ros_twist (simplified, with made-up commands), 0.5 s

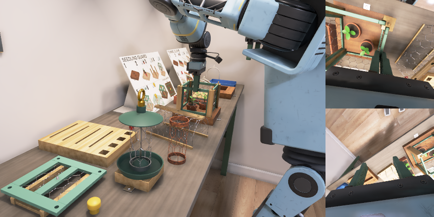R 330 -290 1122, 1 -1 -100, -1 100 -1, 66. L 407 41 990, -1 -1 -100, -39 92 -1, 5. Base. Camera -199 844 1225, 67 -67 -32, -69 -72 4

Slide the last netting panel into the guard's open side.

right_twist: {linear: {x: 0.000, y: 0.000, z: 0.000}, angular: {x: 0.00, y: 0.00, z: 0.00}}
right_gripper: {position: 0.066}
left_twist: {linear: {x: 0.000, y: -0.001, z: -0.001}, angular: {x: 0.02, y: 0.00, z: 0.00}}
left_gripper: {position: 0.023}
cmd_vel: {linear: {x: 0.000, y: 0.000}, angular: {z: 0.000}}
